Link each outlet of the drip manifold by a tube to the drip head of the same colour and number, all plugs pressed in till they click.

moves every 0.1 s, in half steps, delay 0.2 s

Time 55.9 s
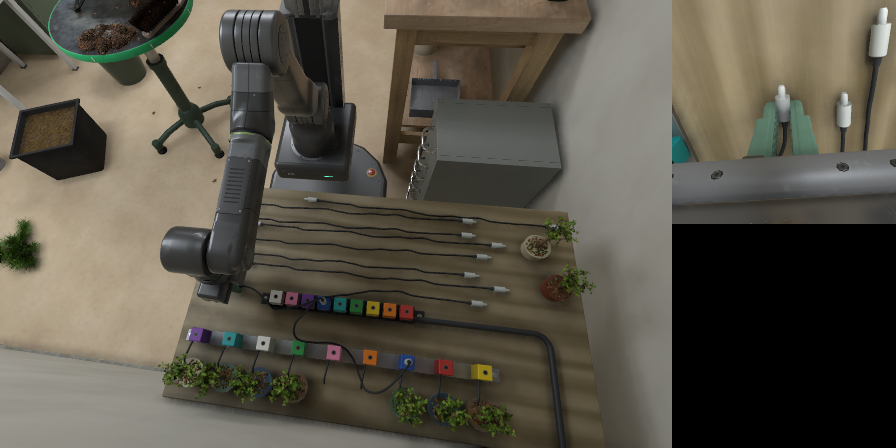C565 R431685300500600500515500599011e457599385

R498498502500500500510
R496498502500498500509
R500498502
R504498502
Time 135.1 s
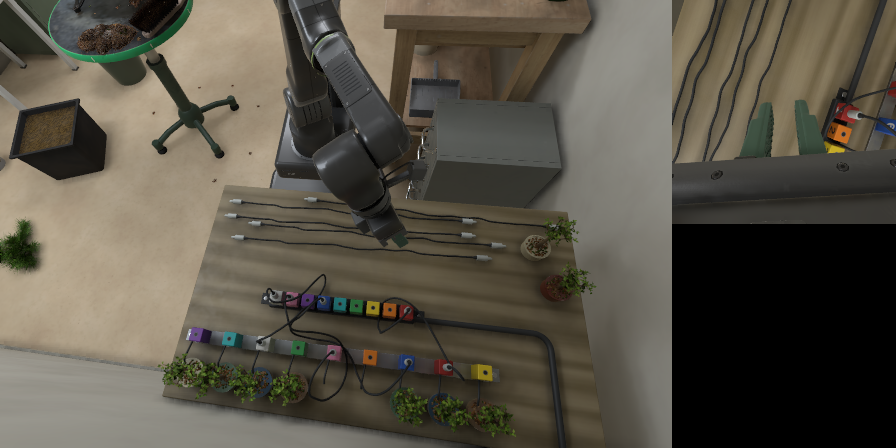C565 R522654316545588489525476406020e474587413

R588512505529532462500
R580520505525528468500
R558526501516518479500
R534530501
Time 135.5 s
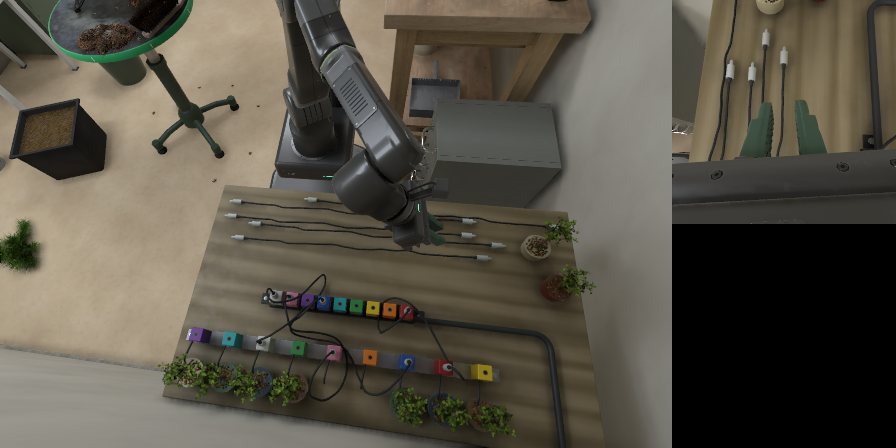C565 R541656318566575494497495400020e477589409

R514520499
hold
hold
hold
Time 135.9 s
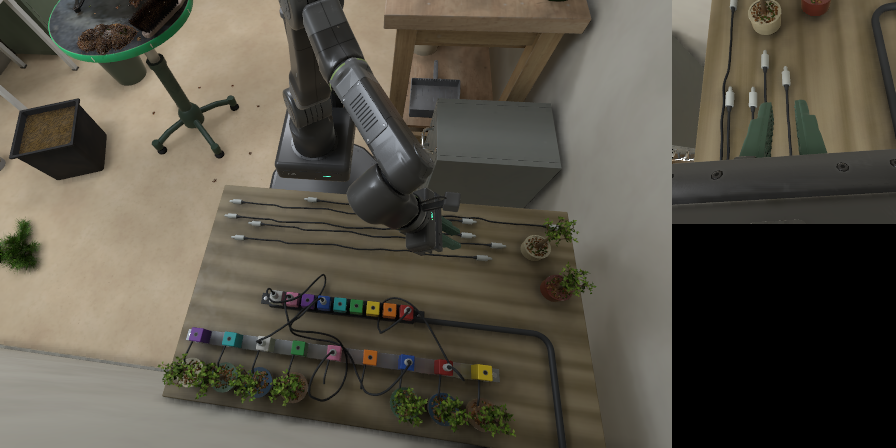C565 R548661317570571494491500400020e479590406

hold
hold
R496498502
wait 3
R520516500
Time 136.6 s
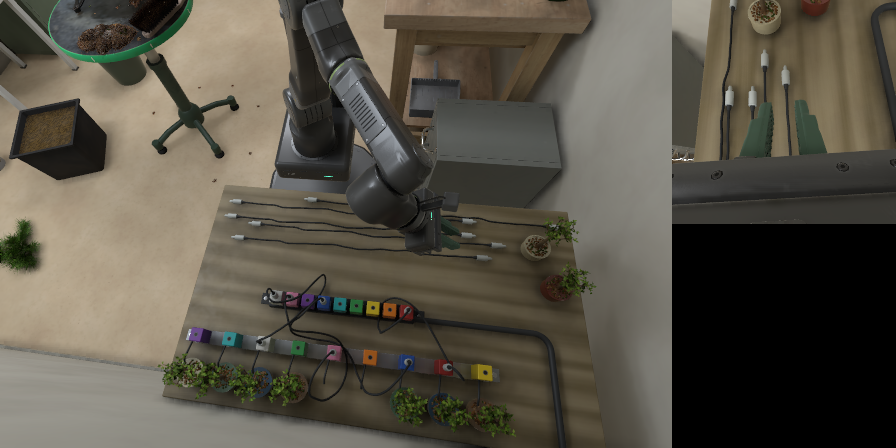C565 R547661317570571494491499400020e479590406

R544536498502502500500
R567556494
R575566492500502500500
R565568495
R544560498
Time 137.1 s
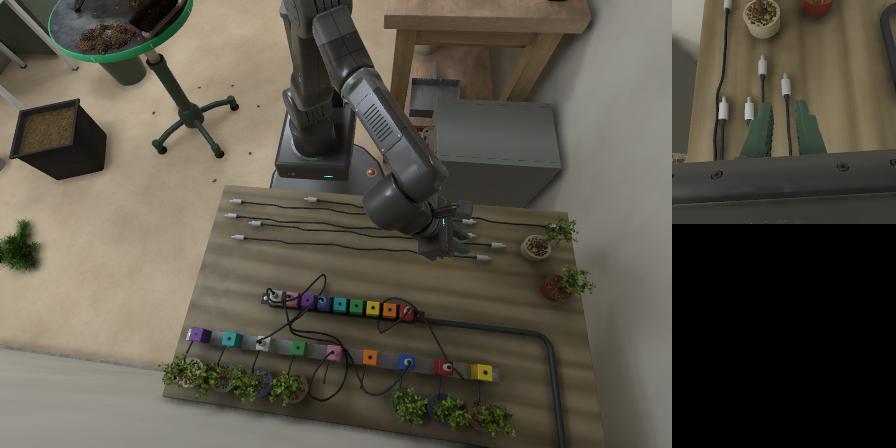C565 R556668316570571494491501400020e484593402

R520544500
R506530501
R500512502
hold
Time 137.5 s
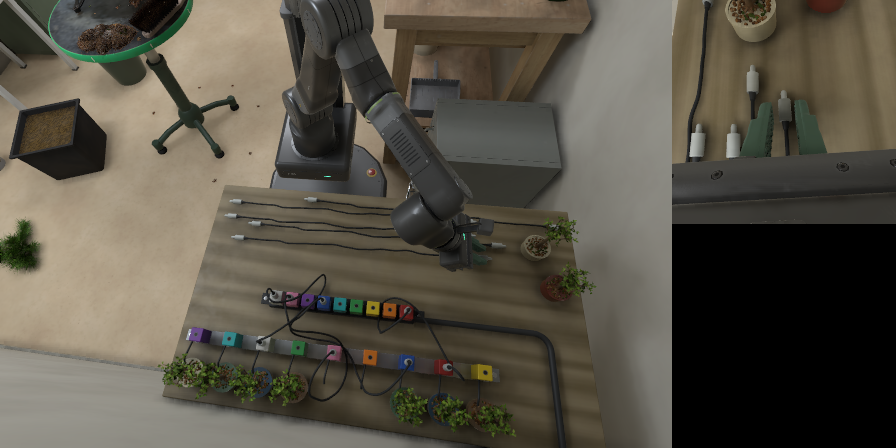C565 R567681315570571493490501400020e491597396

R498502502
hold
R498502502500500500480
hold
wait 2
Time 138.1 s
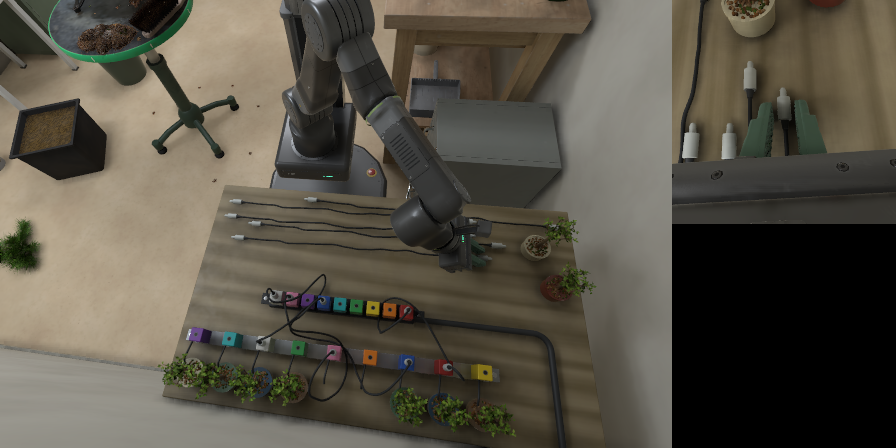C565 R567683315570571493490500401020e491598395

hold
hold
R500498504
R498478504500500502500
R498452502496496506500
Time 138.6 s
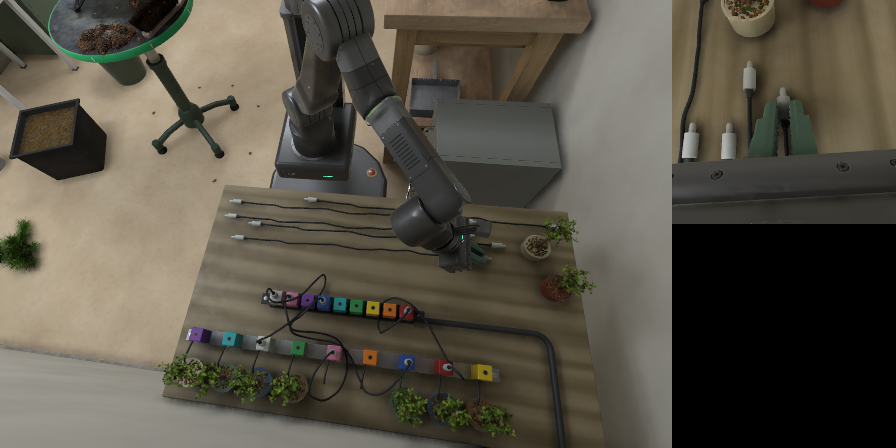C565 R567683315570571493490500401010e491598395

R498430502487484517500
R498420502478474528500
R498422500471468534500
R492428497469466535500
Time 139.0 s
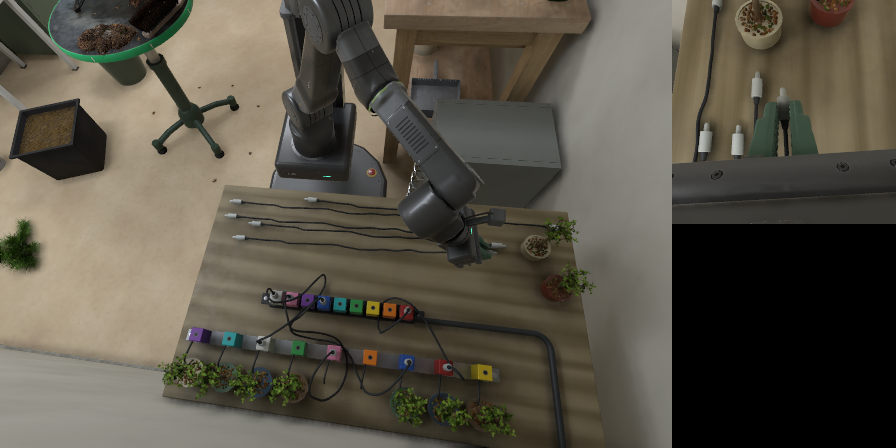C565 R567673315564576493498493400010e491596398

R481436488469466537500
R468444477469466537500
R451458462469466537500
R434468450469466537500
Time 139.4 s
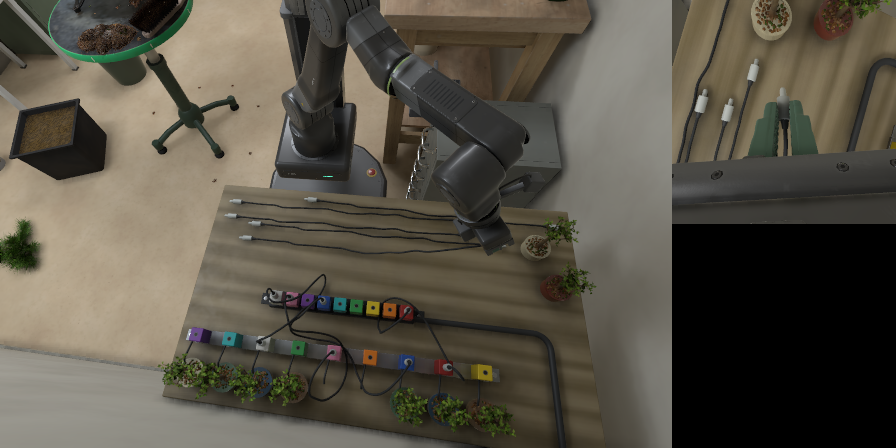C565 R564658313543589488528474407010e494595402

R421476441469468537500
R413482436469468537500
R411484432469466537500
R411482432469466537500
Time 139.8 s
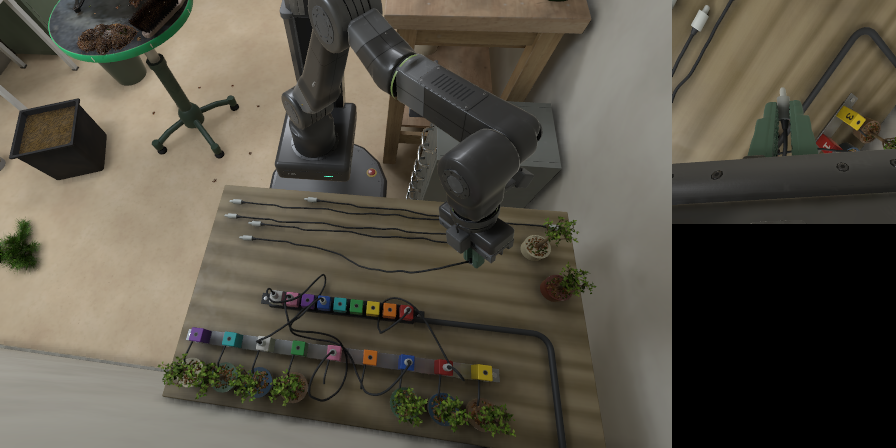C565 R549651302522594475558467426010e494597399

R409482432469466537500
R409482432469466537500
R409480432469466537500
R409482434469468537500
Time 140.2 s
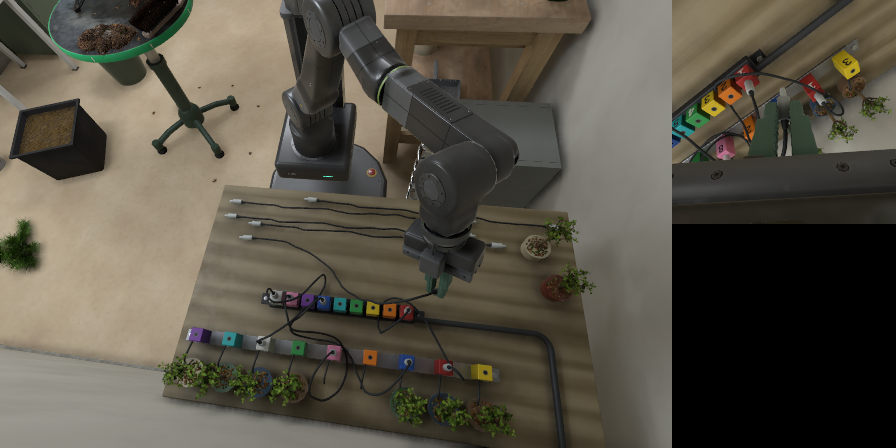C565 R530648287504590457583473451010e492597397

R411486434467468537500
R417496435469468535500
R438526447478476526500
R461558461487486515500
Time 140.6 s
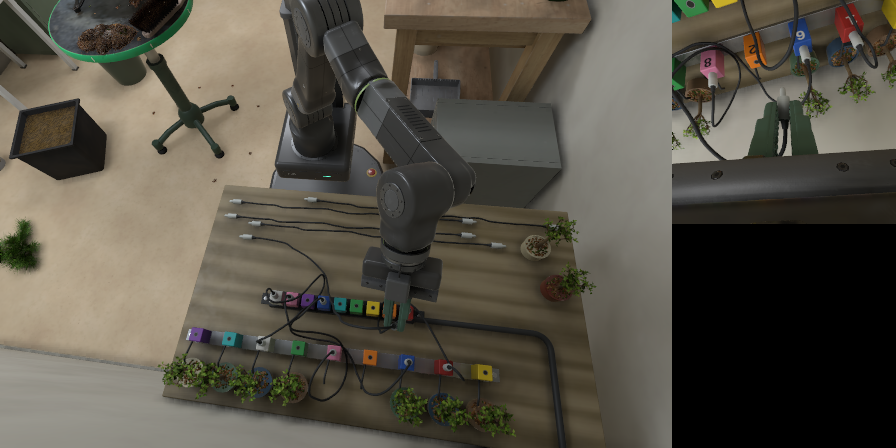C565 R511645272493578437597491478010e487596396

R482574474494494505500
R493570485
R498552496
R498536502
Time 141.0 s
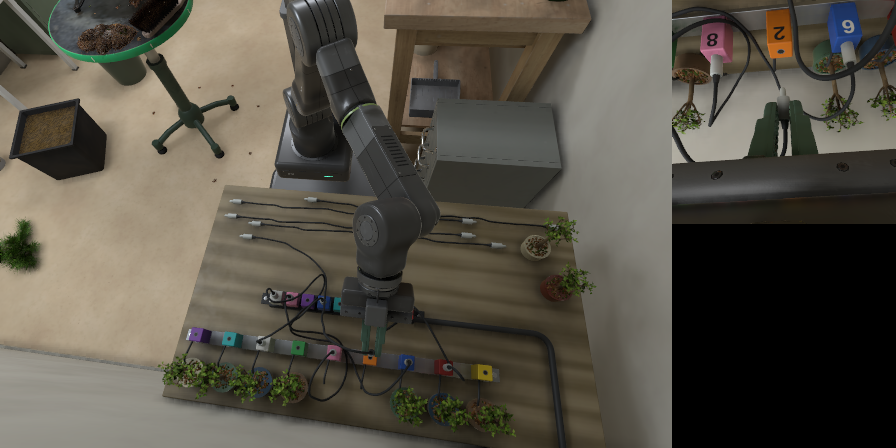C565 R504655264492571430599500488010e485597392

R498518504
hold
hold
hold
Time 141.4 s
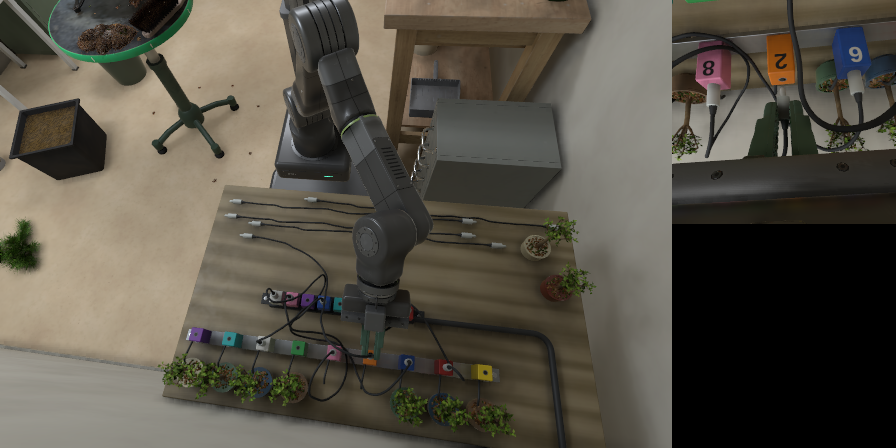C565 R504664263492571430599500488010e485599390

hold
hold
R500506500
R500514500
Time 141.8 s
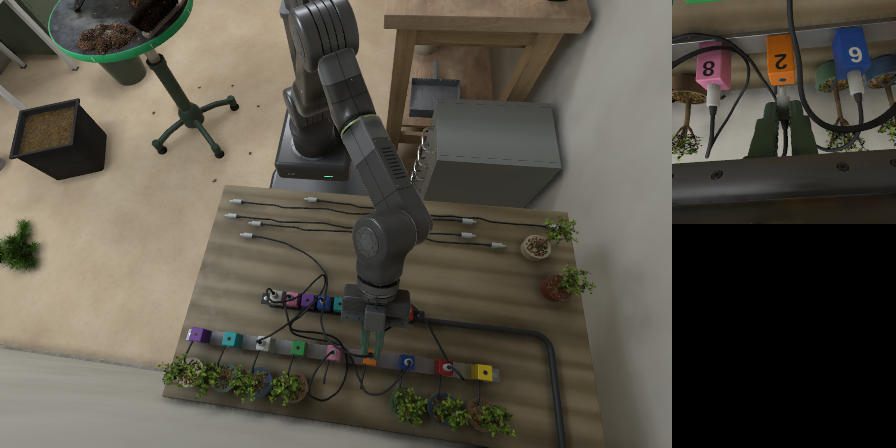C565 R504664263492571430599500488010e485599390

R498514500
R498510502
R498508502
R500508502
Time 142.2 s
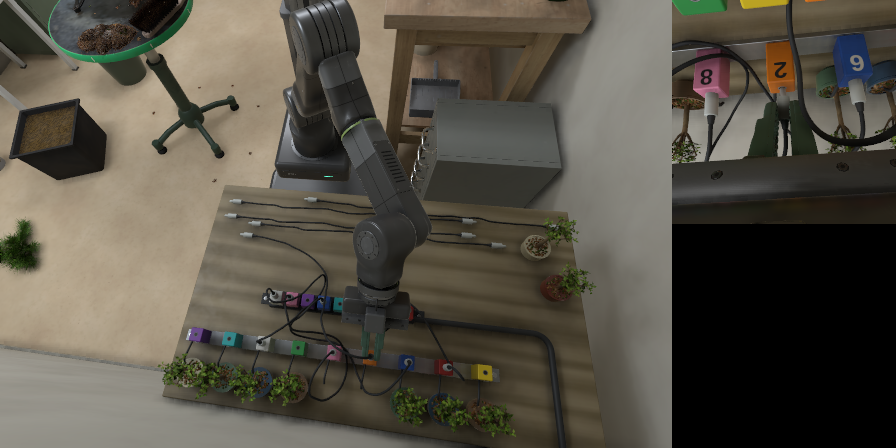C565 R504667263492571430599500488010e486599389

R498508502
hold
hold
R498512500
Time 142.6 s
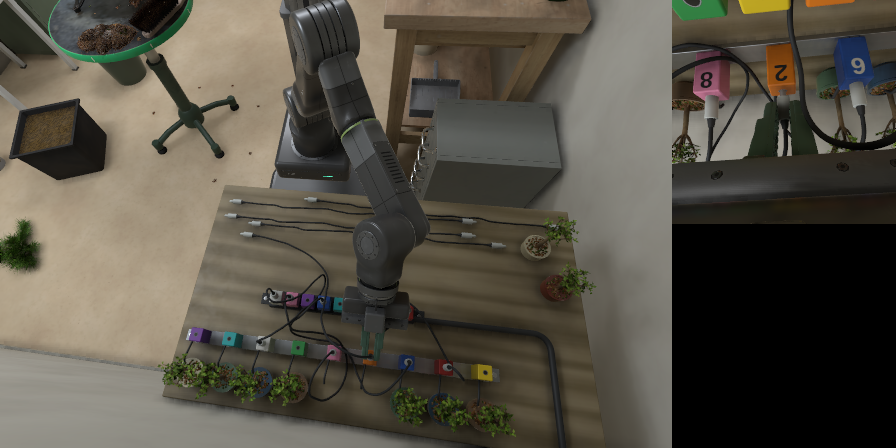C565 R504667263492571430599499488010e486599389

R498518500
R498524500
R498532500
R498538498
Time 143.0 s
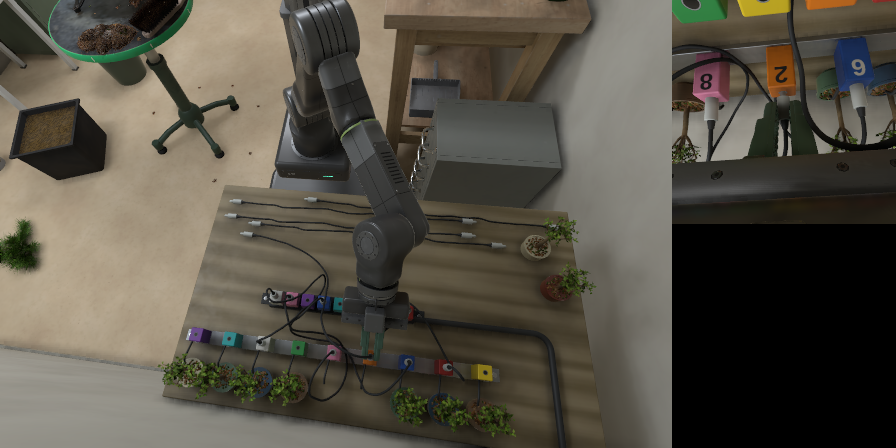C565 R504668263492570429599499488010e486600388

R498544498
R498538498
R498540498
hold
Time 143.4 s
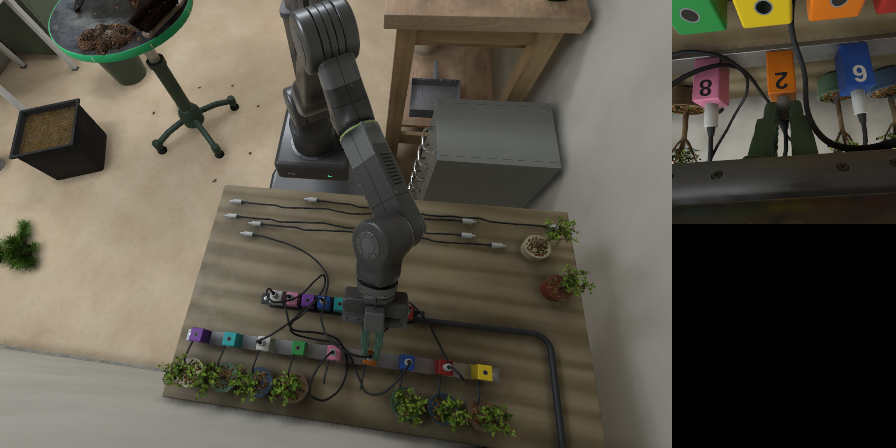C565 R504669263492569428599499488010e486600388

R498538498
R498526498
R498512500
R498500500
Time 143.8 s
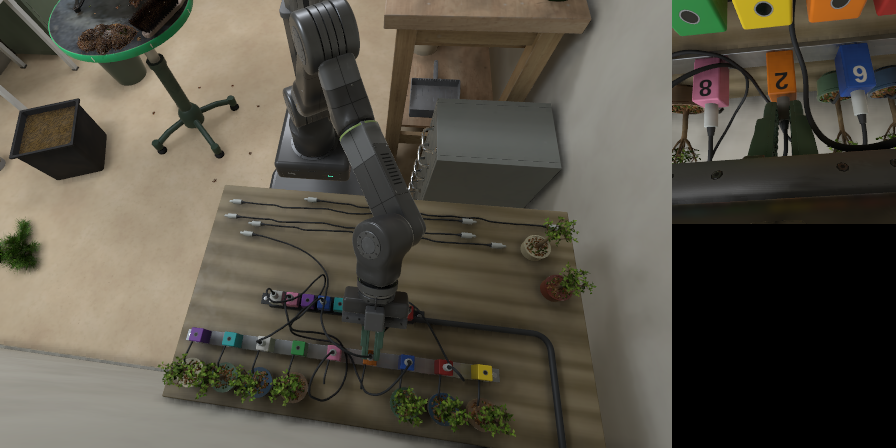C565 R504669263492569428599499488010e486600388

R500492500
R500490500
hold
hold
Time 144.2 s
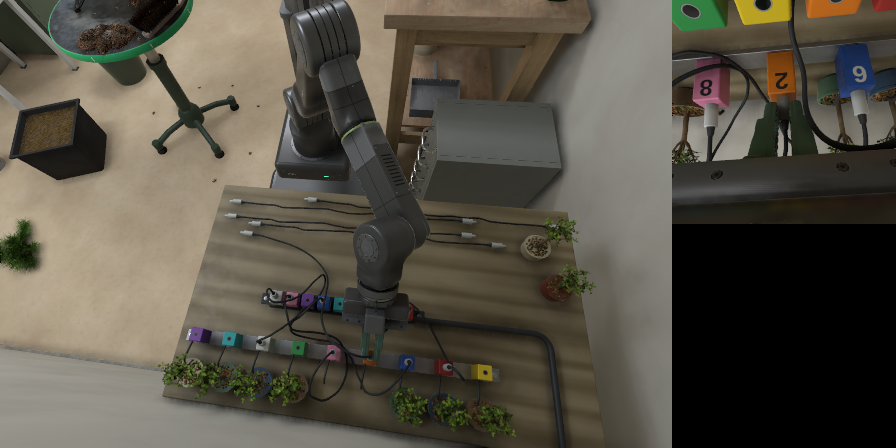C565 R504669263492572431599500488010e486600388

R500490502496500500510
R500492502
R500496502
R498500502
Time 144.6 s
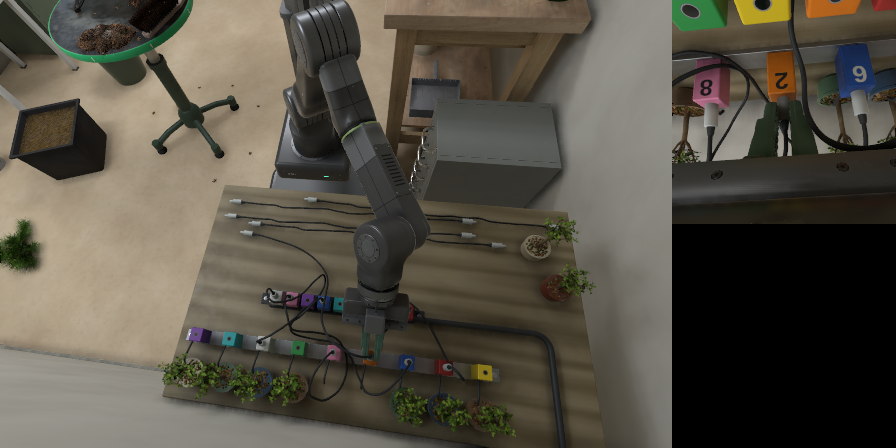C565 R504669263492572431599500488010e486600388

R498508502
R498502502
R500494504
R500478518
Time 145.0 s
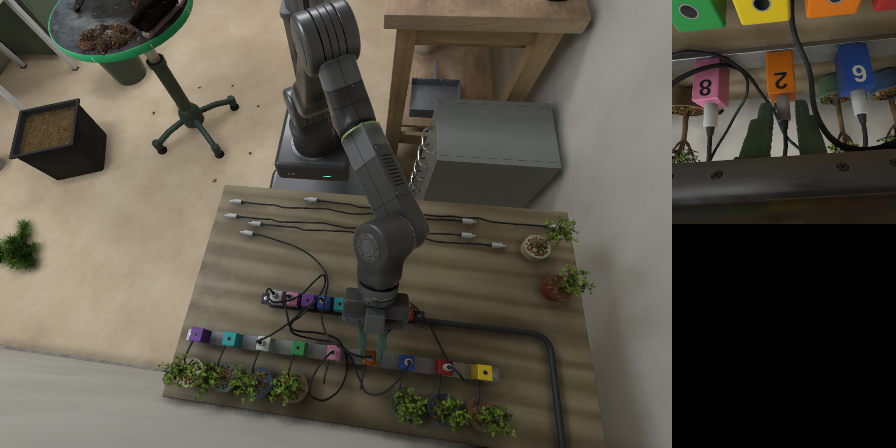C565 R504670263492571430599500488020e486600388

R501462536
R503440558
R506426573
R503420583504496502500
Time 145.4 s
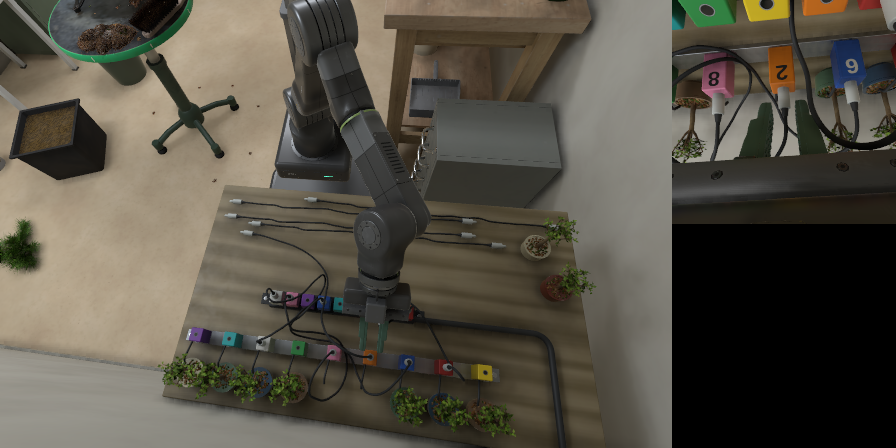C565 R504665266492571430599500488020e485597392

R497426586511492507500
R477444584523484516500
R461464577534474523500
R451486562540468527500
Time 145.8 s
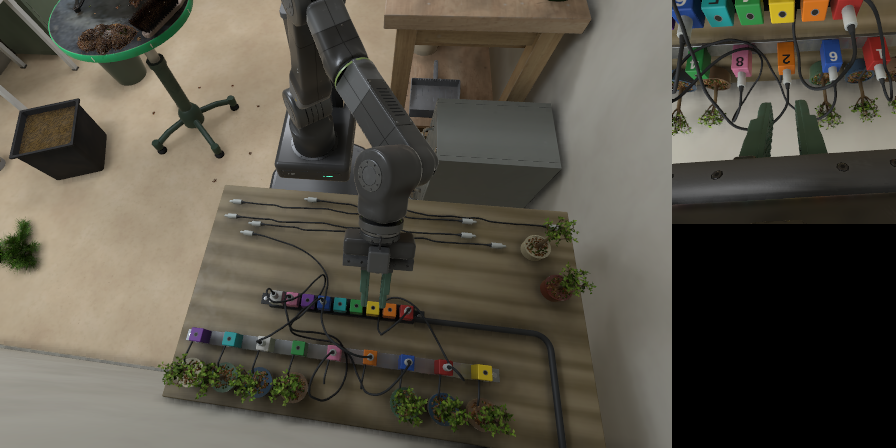C565 R504648286492574433600504493020e480590408

R448502550542466530500
R446510544542466530500
R446512540544468530500
R447514538544468530500
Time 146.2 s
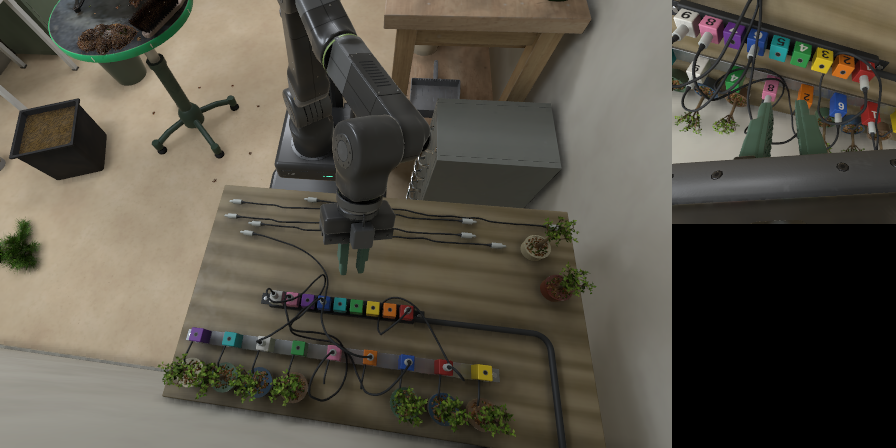C565 R494645298489588455595522520020e476588414

R447514538542468530500
R444514539542468528500
R444512539542468528500
R446512540542468530500
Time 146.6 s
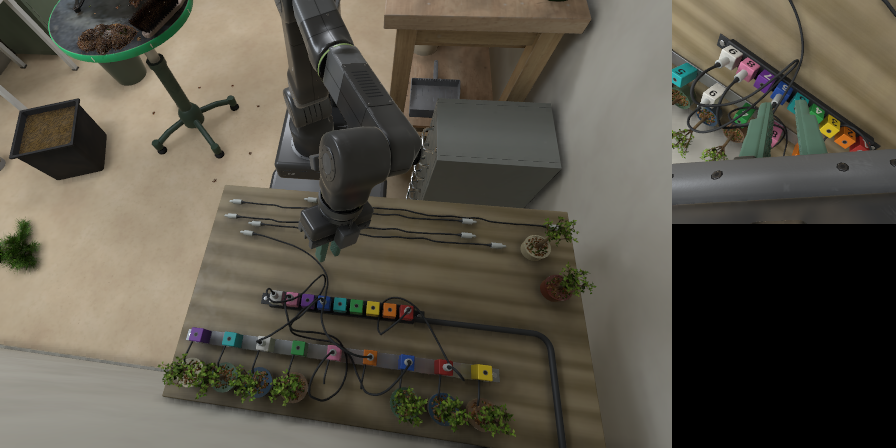C565 R483648307477595480581531550020e476589409

R446514540540468529500
R446514540540468529500
R446512540542468530500
R448512540542468530500
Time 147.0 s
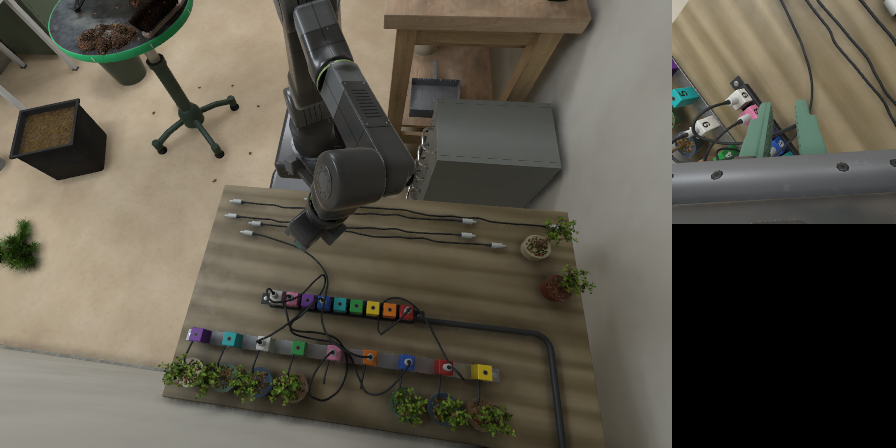C565 R471651315459591501559526577020e477590405

R448514540540468527500
R447520538536470525500
R447528534530474523500
R458530523519484514500
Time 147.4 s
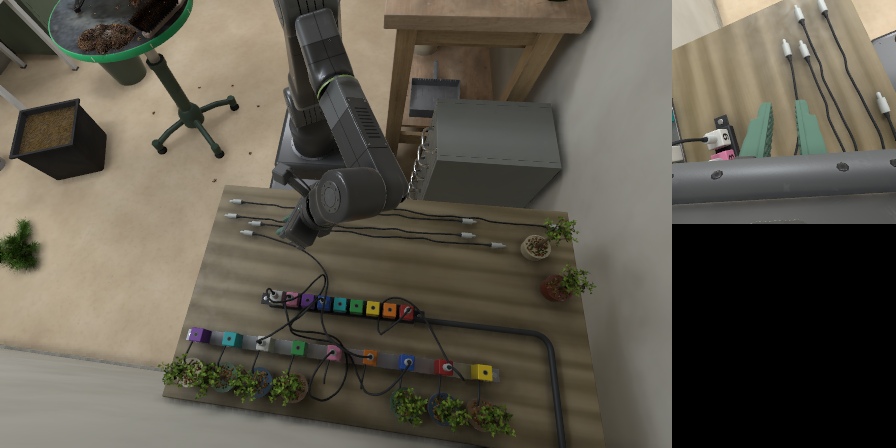C565 R460655324439578515534509594020e477591403

R473526512
R488516505
hold
R500500502
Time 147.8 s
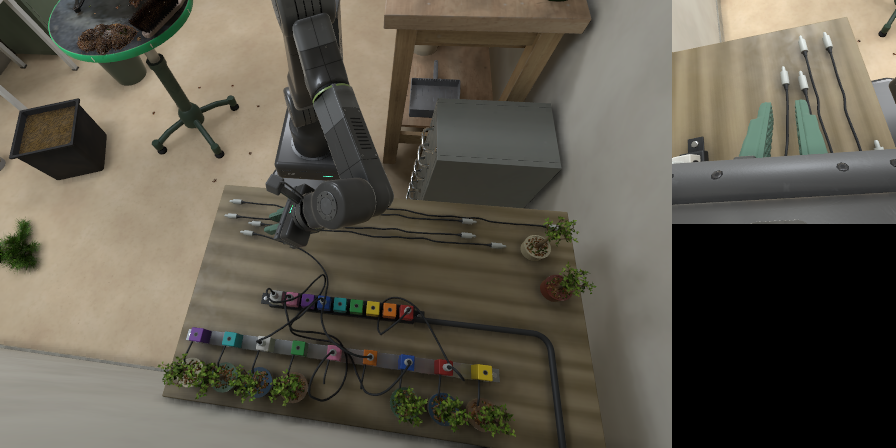C565 R453660327431571517524500597020e476591403

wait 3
R479516508500498500500
R457534514500494500500
R434552518500490500500
R426566520500490500500
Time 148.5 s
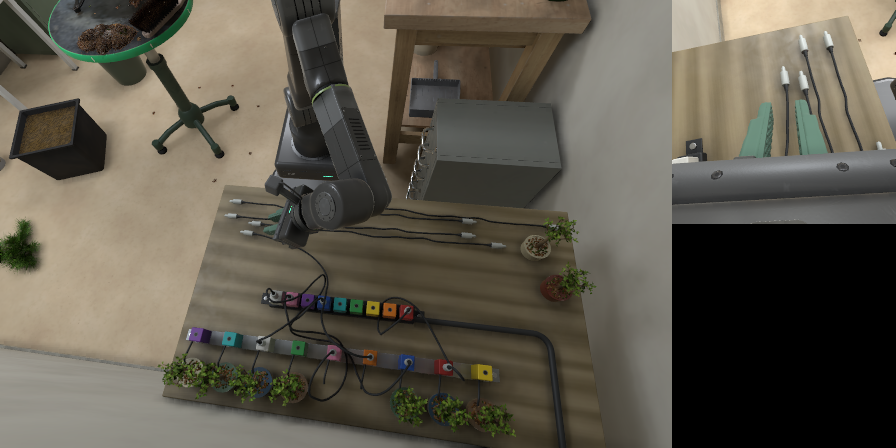C565 R451663328431571517524500597020e476591403

R438568517500494500500
R459560511
R477544506
R492530503
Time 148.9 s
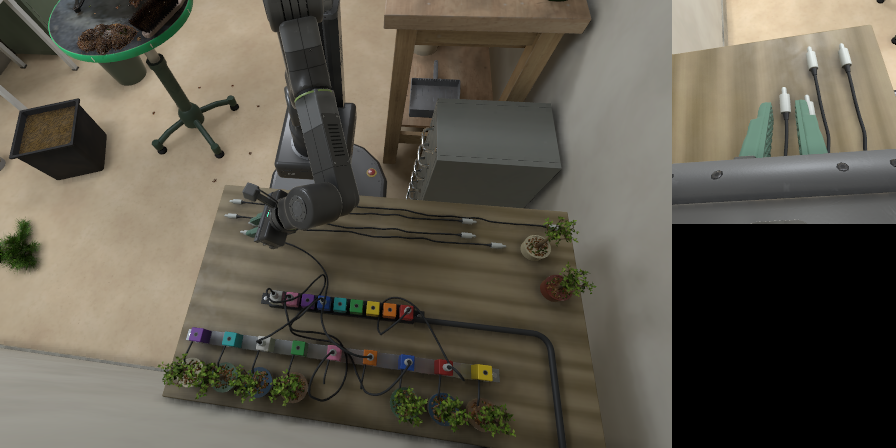C565 R437676332431571513518500598020e472590404

R500516502
hold
R500500502500498500500
hold
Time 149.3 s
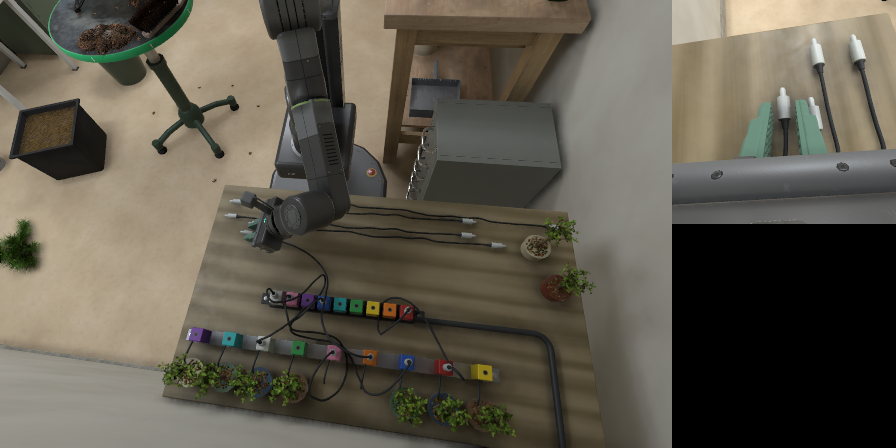C565 R434683332430571513518500598020e471591401

R500500502500500500480
hold
hold
hold
hold
